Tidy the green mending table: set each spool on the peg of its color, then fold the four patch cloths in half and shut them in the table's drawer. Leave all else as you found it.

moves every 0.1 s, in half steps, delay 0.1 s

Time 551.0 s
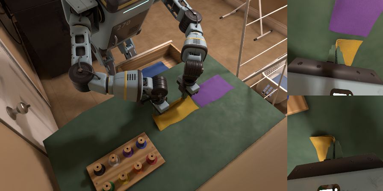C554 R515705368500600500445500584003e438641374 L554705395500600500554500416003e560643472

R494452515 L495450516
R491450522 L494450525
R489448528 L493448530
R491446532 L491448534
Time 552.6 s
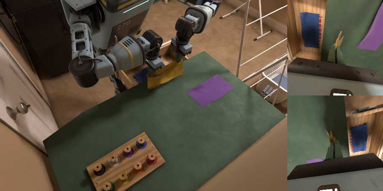C554 R509682415501600500445501584003e444633374 L547683442500600499555499417003e592638504

R490514566 L493514570
R490518563 L494520565
R488520560 L493520560
R489518548 L495518549
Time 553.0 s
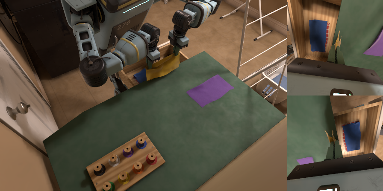C554 R507684430501600500445501584003e452636376 L545685457500600499555499417003e596641514

R493512533 L497512535
R496508518 L500508520
R496504505 L502504509
hold
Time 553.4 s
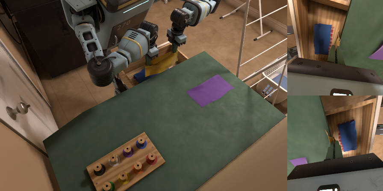C554 R506687438501600500445501584003e457638378 L544688465500600499555499417003e597642520

R497502500
hold
hold
hold
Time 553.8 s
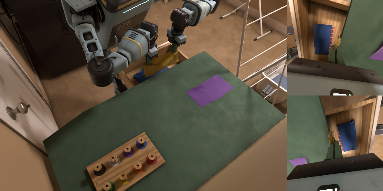C554 R506687438501600500445501584003e457638378 L544688465500600499555499417003e597642520

hold
hold
hold
hold
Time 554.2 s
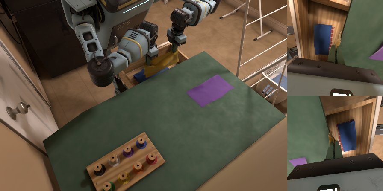C554 R506687438501600500445501584003e457638378 L544688465500600499555500417003e597642520

hold
hold
hold
hold
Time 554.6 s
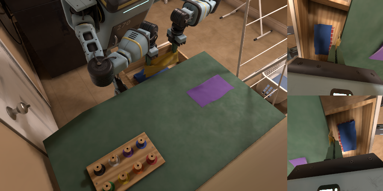C554 R506687438501600500445501584003e457639378 L544688465500600499555500417003e597642520

hold
hold
R497516500 L503516500
R497534500 L503534500
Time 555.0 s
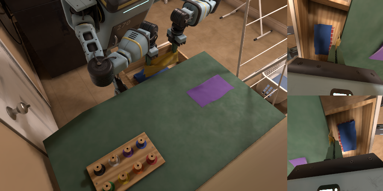C554 R506687438501600500445501584003e457639378 L544688465500600499555500417003e597642520

R499554498e498522504 L501554502
R500568500 L501568502
R498574501501498502500 L503574500
R498574501 L503574500
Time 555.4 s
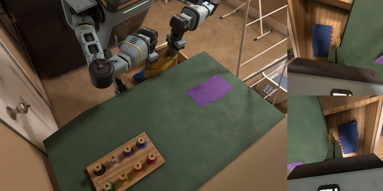C554 R506697438501600500445501584003e456643379 L544698465499600499555500417003e596648521

R498572501 L502572503e492528509
R496568505 L499570506e493526508
R493558510 L496558511
R488548514 L492548516
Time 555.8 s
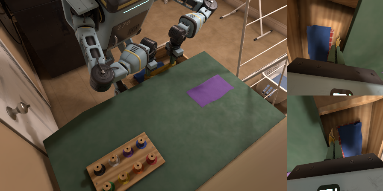C554 R506712438500600500445500583003e455652381 L544713465500600500555500417003e595655523

R485540519 L490540520
R483538523 L487538522
R482536526497500500500 L485536526499500498500
R481532527 L485534529498500497500
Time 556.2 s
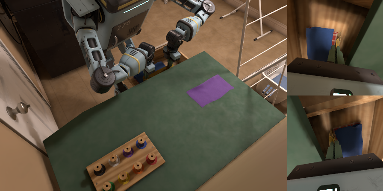C554 R503721442500600500445500583003e454658383 L541722469500600499555500417003e593659526

R479530529496500498500 L483532530498500497500
R477530530e508522517 L483530530498500497500
R477528533497500500500e510520517 L481528532498500497500
R477526533497500500500 L481528535498500497500
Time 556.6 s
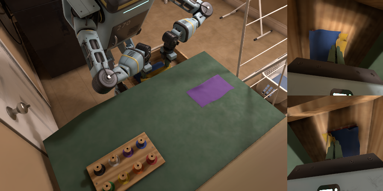C554 R499728448502600497445503583003e455663386 L538729475501600497555497417003e592664529

R477526533496500498500 L481528535498500497500
R477526533 L481526532498500497500
R481520527497500500500 L485520526
R486514518 L489514521499500498500
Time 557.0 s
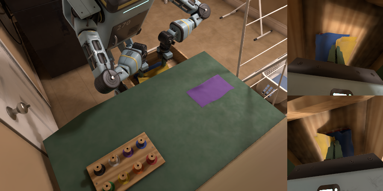C554 R495733455504600495445506583003e457668390 L533734482503600495555494417003e590668533

R492508509 L495510514
hold
hold
hold
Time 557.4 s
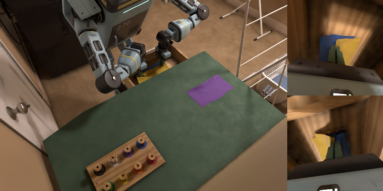C554 R494735457504600495445507583003e457671392 L532736484503600494555493417003e589669535

R497502500498498501510 L501502502502500499509
R497502500498498501509
hold
L500500500500500500500
R500500503500500500512 L500500500500500500512
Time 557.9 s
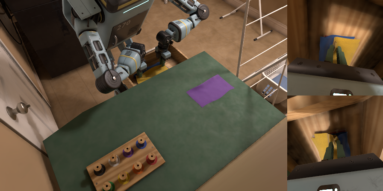C554 R493735457504600494445507583012e457671392 L532736485504600494555493417012e589669535

hold
hold
hold
R500500500500500500506 L498500501500500500506
